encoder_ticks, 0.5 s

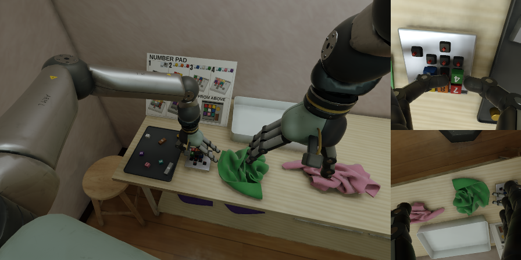R joints 134 26 -103 122 -74 37 97, 396 -76 1130, 0 0 -100, 0 100 0, 126, tips 0 -75 145, 23 74 147, 0 74 147, -23 74 147. L joints 89 37 -107 95 -70 -1 66, 537 196 833, 0 -5 -100, -15 99 -5, 19, tips 0 19 129, 23 -98 133, 0 -17 131, -23 -101 130. Torso joints 730. Base. Camera 129 29 1456, 63 24 -74, 35 -93 0
3576,2340,880,3439,1205,2472,3156,126,0,-75,145,23,74,147,0,74,147,-23,74,147,3063,2469,828,3124,1253,2037,2798,19,0,19,129,23,-98,133,0,-17,131,-23,-101,130,730,0,0,2048

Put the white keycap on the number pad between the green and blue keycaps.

3576,2340,880,3439,1205,2472,3156,126,0,-75,145,23,74,147,0,74,147,-23,74,147,3073,2479,832,3132,1248,2047,2776,19,0,19,129,23,-102,129,0,-17,131,-23,-102,130,730,0,0,2048
